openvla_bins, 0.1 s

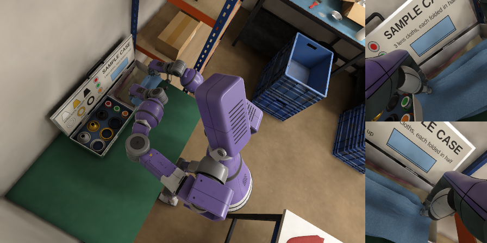R -185 -281 1278, -39 25 89, -77 -61 -17, 0, tips 15 41 124, 16 56 126, 7 45 63, -10 43 56. L -264 -145 1199, -41 25 88, 77 62 18, 0, tips 14 -42 126, 16 -56 127, 7 -45 63, -10 -43 56. Base. Camera 1175, 25 -38 -89

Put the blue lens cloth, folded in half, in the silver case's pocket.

124 127 130 128 130 127 0 128 128 128 128 128 128 128 128 128 128 128 128 124 127 130 128 128 128 0 128 128 128 128 128 128 128 128 128 128 128 128 128 128 128
